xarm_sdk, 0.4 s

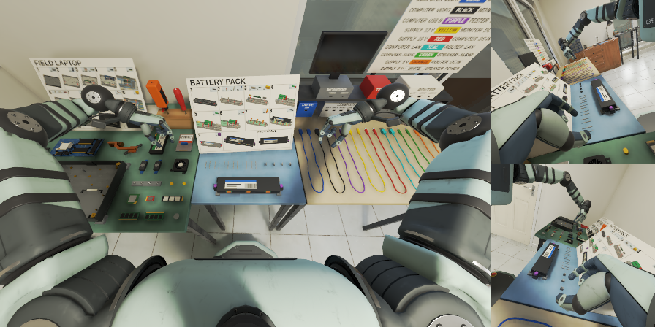R 470 -273 180, -42 25 -87, 30 94 12, 18, tips 12 18 104, 13 60 105, 5 37 63, -8 34 56. L 472 268 181, -40 -29 -87, -34 93 -15, 18, tips 13 -18 104, 13 -61 106, 5 -36 62, -8 -34 56. Base. Head 0 58. Camera 124 0 608, 53 0 -85, 0 -100 0
right.set_servo_cartesian([470.2, -272.7, 179.9, 172.1, -28.3, 165.9])
right.set_gripper_position(190)
right.move_thumb(12.5, 18.0, 104.2)
right.move_index(12.9, 60.2, 105.2)
right.move_middle(4.9, 37.1, 63.1)
right.move_ring(-8.3, 33.9, 55.6)
left.set_servo_cartesian([472.0, 267.6, 180.9, -170.4, -28.1, -164.5])
left.set_gripper_position(194)
left.move_thumb(12.8, -17.6, 104.1)
left.move_index(12.6, -60.9, 105.5)
left.move_middle(5.4, -36.4, 61.9)
left.move_ring(-8.5, -33.9, 55.8)
base.move(0.0, 0.0, 0.0)
head.move(-0.1, 58.1)

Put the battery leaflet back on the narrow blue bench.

right.set_servo_cartesian([460.1, -274.4, 180.5, 174.8, -19.6, 164.5])
right.move_thumb(12.7, 17.4, 104.2)
right.move_index(13.2, 59.3, 105.2)
right.move_middle(5.0, 37.0, 63.3)
right.move_ring(-8.0, 33.9, 56.2)
left.set_servo_cartesian([464.1, 269.0, 180.3, -173.6, -19.0, -163.6])
left.set_gripper_position(192)
left.move_thumb(13.0, -17.7, 104.1)
left.move_index(12.6, -60.8, 105.5)
left.move_middle(5.4, -36.4, 62.1)
left.move_ring(-8.5, -33.8, 55.9)
base.move(0.0, -0.1, 0.0)
